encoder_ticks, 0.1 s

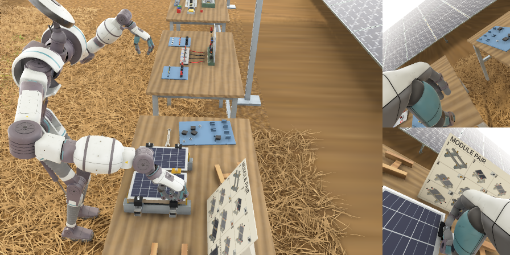R joints 93 79 -84 85 75 -43 21, 726 -656 115, 0 1 -100, 99 -15 0, 1, tips 23 42 133, 27 72 136, 9 55 80. L joints 4 56 49 133 69 -97 14, 444 523 291, 0 1 -100, -100 0 0, 40, tips 21 -28 153, 33 -89 155, 9 -88 155. Torso joints 503. Base. Camera 807 -1739 1232, -1 83 -56, 100 3 2
3103,2942,1088,3014,2904,1555,2292,1,23,42,133,27,72,136,9,55,80,2090,2685,2605,3558,2836,950,2212,40,21,-28,153,33,-89,155,9,-88,155,503,0,0,2048

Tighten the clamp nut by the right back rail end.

3119,2938,1071,3059,2731,1477,2590,0,26,54,127,29,60,129,9,55,78,2091,2686,2608,3558,2837,949,2212,40,21,-28,153,33,-89,155,9,-88,155,502,0,0,2048
